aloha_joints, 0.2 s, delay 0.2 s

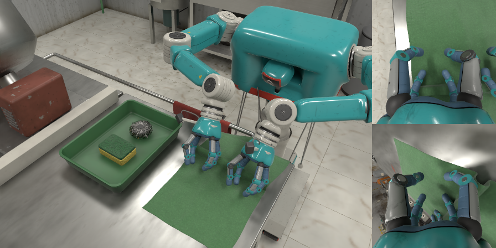R joints 100 29 -73 72 61 -69 -76, 669 -22 27, 64 12 -76, -66 60 -46, 55, tips 0 -34 123, 34 0 123, 0 34 123, -34 0 123. L joints 104 43 -85 82 -112 61 17, 676 111 27, 65 -9 -75, 43 -77 46, 55, tips 0 35 123, 35 0 124, 0 -34 123, -34 0 123. Torso joints 268. Camera 1172 270 672, -63 -42 -65, -55 83 0
[1.813, 0.756, -1.486, 1.426, -1.952, 1.061, 0.302, 0.44, 0.000, 0.035, 0.123, 0.035, 0.000, 0.124, 0.000, -0.034, 0.123, -0.034, 0.000, 0.123, 1.740, 0.511, -1.268, 1.264, 1.069, -1.207, -1.328, 0.44, 0.000, -0.034, 0.123, 0.034, 0.000, 0.123, 0.000, 0.034, 0.123, -0.034, 0.000, 0.123, 0.268]

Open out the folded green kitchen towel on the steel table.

[1.810, 0.755, -1.488, 1.428, -1.947, 1.064, 0.301, 0.48, 0.000, 0.034, 0.123, 0.035, 0.000, 0.123, 0.000, -0.039, 0.125, -0.040, 0.000, 0.124, 1.735, 0.509, -1.269, 1.265, 1.072, -1.208, -1.326, 0.48, 0.000, -0.034, 0.123, 0.041, 0.000, 0.124, 0.000, 0.039, 0.124, -0.035, 0.000, 0.123, 0.267]
